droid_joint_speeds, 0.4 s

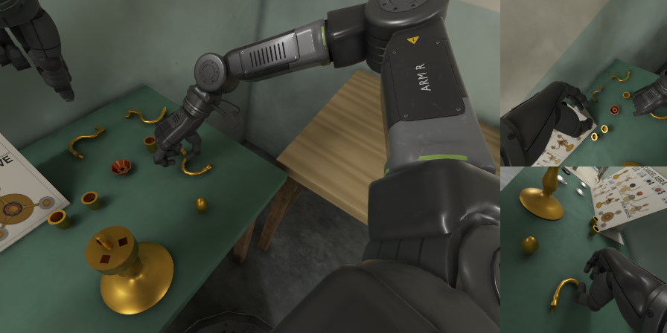R joints -60 132 47 98 139 -39 -65, 490 -187 31, 0 0 -100, 15 99 0, 11, tips 17 28 106, 18 66 108, 6 43 74, -10 40 66, -21 39 60. L joints 119 9 -80 93 74 -98 81, 501 -52 284, 0 0 -100, -100 0 0, 24, tips 15 -27 124, 23 -66 125, 6 -66 125, -10 -40 67, -22 -39 59. Torso joints 185. Base. Head -39 45. Camera 135 -53 499, 42 -44 -79, -62 -78 10

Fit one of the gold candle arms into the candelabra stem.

[-0.05, 0.01, 0.00, -0.01, -0.01, 0.02, -0.03, 0.88, 0.000, 0.000, 0.000, 0.000, 0.000, 0.000, 0.000, 0.000, 0.000, 0.000, 0.000, 0.000, 0.000, 0.000, 0.000, 0.00, 0.00, 0.00, 0.00, 0.00, 0.00, 0.00, 0.75, 0.000, 0.000, 0.000, 0.000, 0.000, 0.000, 0.000, 0.000, 0.000, 0.000, 0.000, 0.000, 0.000, 0.000, 0.000, 0.000, 0.000, 0.000, 0.000, 0.00, 0.00]
